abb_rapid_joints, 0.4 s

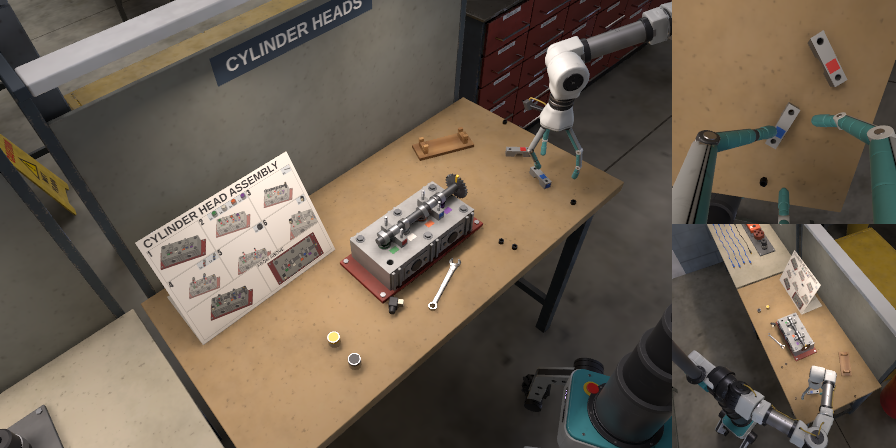R joints 46 86 -64 110 -99 74 -18, 368 -422 903, 0 0 -100, -74 -67 0, 87, tips 0 -17 199, 41 24 199, -74 42 199. Torso joints 440. Base. Camera 398 783 1952, 32 -58 -75, -92 -38 -10
MoveAbsJ [45.9,86.3,-63.9,109.7,-99.5,73.8,-18.1], vmax, fine, tool0;
g_MoveTo 86.8;
Set_thumb [0.0,-17.4,199.3];
Set_index [40.6,23.7,199.3];
Set_middle [-73.7,42.4,199.5];
Set_torso [439.8];
Set_base [0.0,0.0,0.0];

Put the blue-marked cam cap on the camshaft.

MoveAbsJ [45.5,86.5,-64.2,109.4,-99.6,73.0,-17.9], vmax, fine, tool0;
g_MoveTo 87.0;
Set_thumb [0.0,-18.0,200.0];
Set_index [40.6,23.8,199.2];
Set_middle [-73.4,42.2,199.6];
Set_base [0.0,-0.2,0.0];
